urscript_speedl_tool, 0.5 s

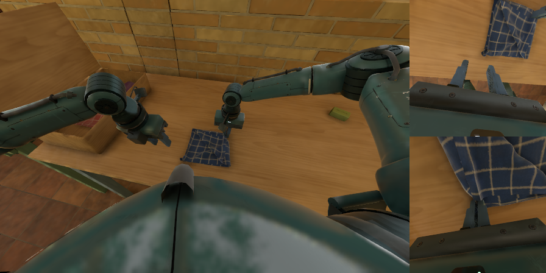R 97 480 386, 1 100 0, -98 1 20, 3. L -141 356 256, 21 96 17, 96 -17 -24, 39. Base. Head -8 52. Camera 496, 0 79 62, 100 0 0

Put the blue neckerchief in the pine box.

speedl(in_tool([0.030, 0.032, -0.085, -0.01, 0.05, 0.00]), a=5) # right
rq_move(245) # right
speedl(in_tool([0.000, 0.000, 0.000, 0.00, 0.00, 0.00]), a=5) # left
rq_move(164) # left
set_base([0.000, 0.000, 0.000])
set_head([0.00, 0.00])
